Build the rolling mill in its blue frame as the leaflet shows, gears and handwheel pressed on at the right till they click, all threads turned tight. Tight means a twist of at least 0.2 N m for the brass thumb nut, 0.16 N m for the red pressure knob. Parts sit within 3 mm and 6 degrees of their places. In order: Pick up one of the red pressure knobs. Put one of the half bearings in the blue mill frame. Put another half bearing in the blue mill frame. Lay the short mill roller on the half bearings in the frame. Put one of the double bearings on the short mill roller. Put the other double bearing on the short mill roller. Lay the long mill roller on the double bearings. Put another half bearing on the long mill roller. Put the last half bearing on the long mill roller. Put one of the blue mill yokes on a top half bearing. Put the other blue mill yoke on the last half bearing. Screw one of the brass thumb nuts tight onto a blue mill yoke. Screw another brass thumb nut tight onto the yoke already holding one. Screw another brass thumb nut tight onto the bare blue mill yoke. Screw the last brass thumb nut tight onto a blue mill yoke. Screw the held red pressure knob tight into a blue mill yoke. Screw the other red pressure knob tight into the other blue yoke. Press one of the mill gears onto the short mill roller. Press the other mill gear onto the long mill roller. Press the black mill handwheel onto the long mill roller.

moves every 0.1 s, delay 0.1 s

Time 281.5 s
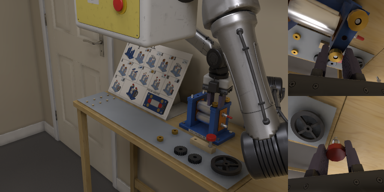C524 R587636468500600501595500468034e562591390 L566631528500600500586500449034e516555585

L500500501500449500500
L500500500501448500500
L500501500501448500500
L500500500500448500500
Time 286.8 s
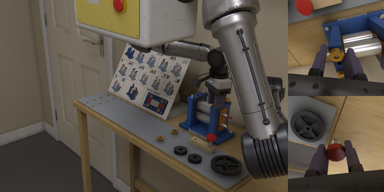C524 R587636468500600501595500468034e562591390 L566631528500600500469500595034e500579575

L499478500500500500503
L496466501500497500500
L491464502500492500500e499492510
L482487505500482500500e485502507
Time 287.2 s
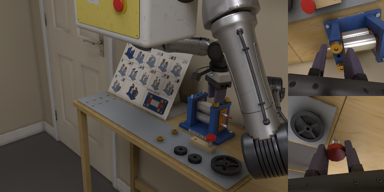C524 R587636468500600501595500468034e562591390 L565621528500600500466500594037e500576579

L473515506500473500500e470515501
L466533506500469501500
L466536506500468500500
L468536507500468500500
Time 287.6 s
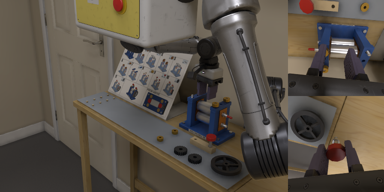C524 R586637468500600501595501468034e562591390 L555625530500600500438500578037e490582579

L468536507500469500500
L467537507500469500500
L468536507500469500500e460512491
L470537506500471500500
